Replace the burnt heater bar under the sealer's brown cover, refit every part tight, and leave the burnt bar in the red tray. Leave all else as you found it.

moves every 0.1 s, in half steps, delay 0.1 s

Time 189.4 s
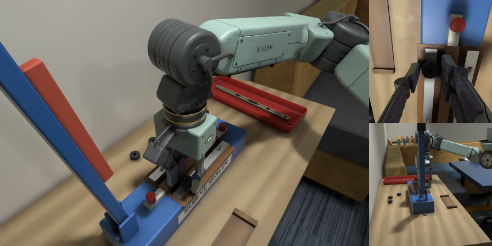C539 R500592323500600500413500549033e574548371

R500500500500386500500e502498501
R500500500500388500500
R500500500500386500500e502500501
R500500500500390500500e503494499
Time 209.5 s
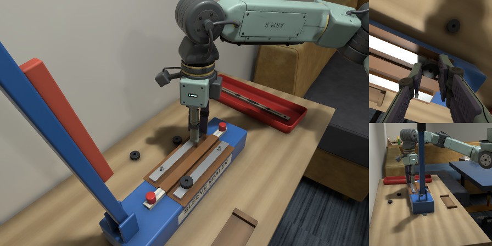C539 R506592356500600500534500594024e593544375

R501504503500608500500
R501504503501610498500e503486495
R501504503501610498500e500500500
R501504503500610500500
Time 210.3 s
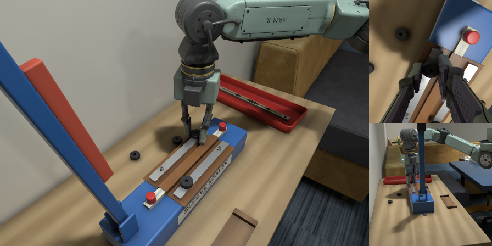C539 R505592356500600500594500466024e594539373

R502504501499602497510e499496497
R502504501499564497509e497516505
hold
R500498500502504501500
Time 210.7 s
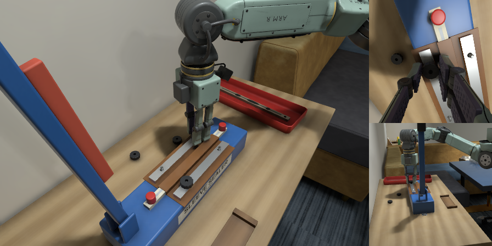C539 R506593356500600499552499415030e594537372

hold
hold
R500500500500454500500
R500500500500408500500
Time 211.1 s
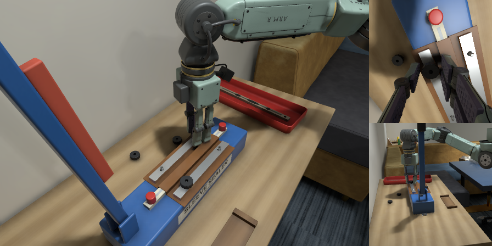C539 R506592356500600500551500414033e595537372

R500500500500390500500
R500500500500390500500e492536512
R500500500500386500500
R500500500500386500500
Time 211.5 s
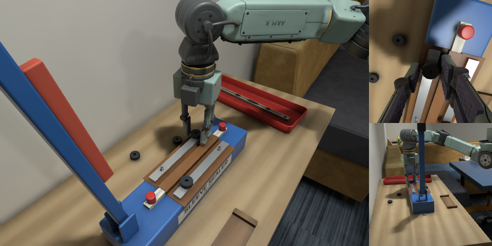C539 R506592356500600500595500469033e594543374

R500500500500390500500
R500500500500388500500e495510502
R500502500500388500500e498498499
R501500498502388501500
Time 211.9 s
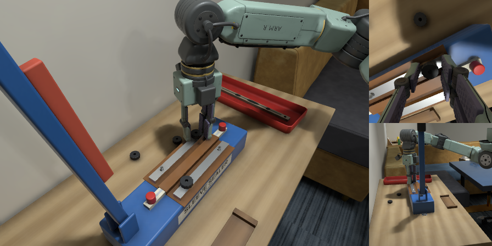C539 R506592356500600500586500551033e592548376

R500500500502388501500e500500500
R500500500500386500500e501494498
R500498500500388500500
R500500500500388500500e500502500
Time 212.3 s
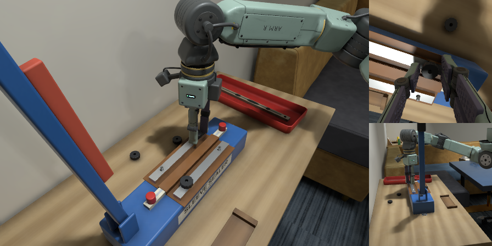C539 R506592356500600500521500598033e592548376

R500500500500388500500e503494499
R500498500500388500500
R500500500500388500500e500500500
R500502500500386500500e503496499
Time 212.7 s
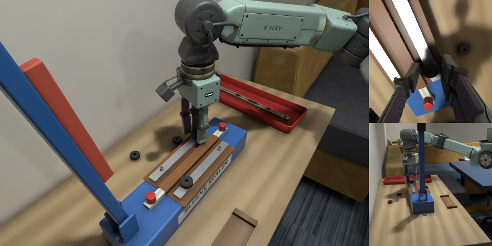C539 R506592356500600500443500582033e592548376

R502500501500388500500
R500498500500390500500e502502501
R498500499500390500500e501492498
R500500500500388500500
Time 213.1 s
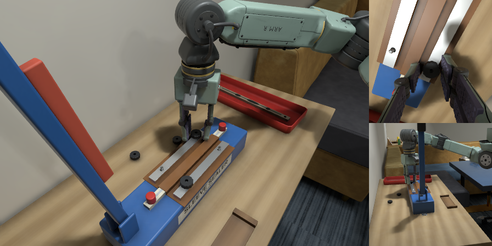C539 R506592356500600500401500513033e592548376

R500500500500388500500e500500500
R500500500500388500500e501492498
R500498500500388500500
R500500500500388500500
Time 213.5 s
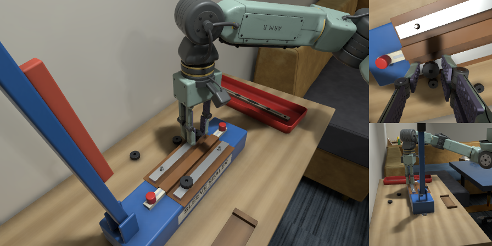C539 R506592356500600500424500435033e592548376

R500502500500390500500
R500500500500394500483
R500500500500430500500
R500500500500468500500
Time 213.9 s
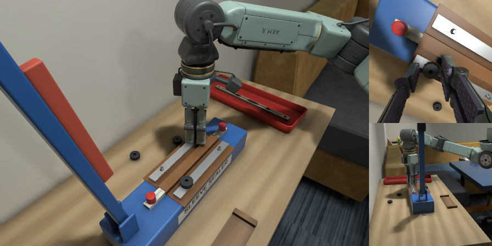C539 R506592356500600500494500400032e591553377

R500500500
hold
hold
R500500500500546500500
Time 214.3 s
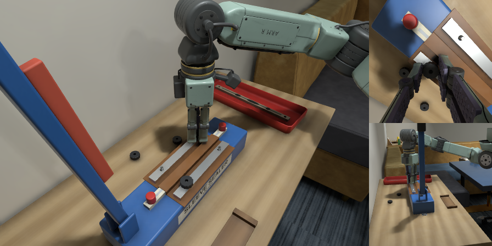C539 R506592356500600500508500400024e591554377

R500500500500594500500
R500500500500612500500
R500500500500612500500
R500500500500612500500
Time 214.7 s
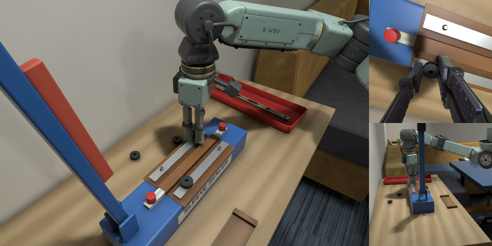C539 R506592356500600500456500410024e592550376

R499500502500616500500
R499500502500616500500e507462490
R499500502500614500500
R499500502500612500500
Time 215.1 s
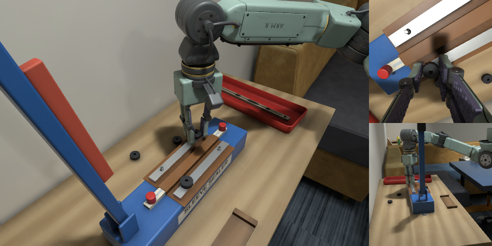C539 R506592356500600500404500473024e593544375

R499500502500612500500
R501500503501616498500e500490496
R501500503501612498500
R501500503498612499500e500502500
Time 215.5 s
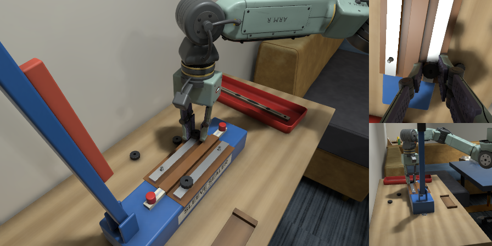C539 R506592356500600500415500553024e594539373

R501500503498616499500e499506502
R501500503499614497500e500500500
R502500501499614497500e497502501
R502500501498614499500e500498500
